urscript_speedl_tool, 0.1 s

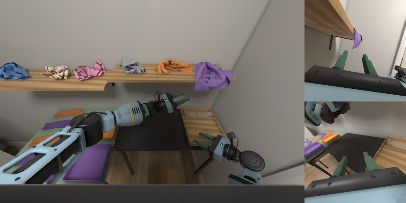R 252 515 278, -65 34 67, 72 1 69, 50. L 183 356 440, 93 -31 21, 22 1 -98, 45. Base. Head 0 42. Camera 679, 0 67 74, 100 0 0

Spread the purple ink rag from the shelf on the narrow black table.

speedl(in_tool([0.000, 0.000, 0.000, 0.00, 0.00, 0.00]), a=5) # right
rq_move(140) # right
speedl(in_tool([0.024, -0.032, 0.100, 0.00, 0.00, 0.00]), a=5) # left
rq_move(151) # left
set_base([0.000, 0.000, 0.00])
set_head([0.00, 0.00])
